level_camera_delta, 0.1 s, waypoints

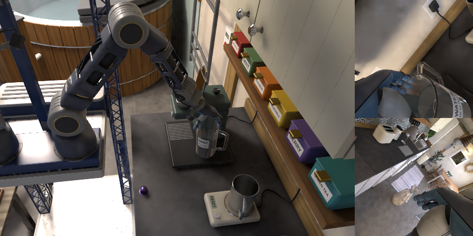R -338 380 372, 0 100 0, 15 0 -99, 81, tips 13 -10 103, 18 89 104, 3 90 105, -11 90 102. L 156 791 814, 0 100 -1, -99 0 -15, 81, tips 12 11 103, 19 -90 103, 4 -87 105, -11 -84 102. Camera 1851, 3 68 74, 100 -4 0

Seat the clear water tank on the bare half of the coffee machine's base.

R500500500500500500500 L501503501500501500491t495477502i498523504m501518500r502509501
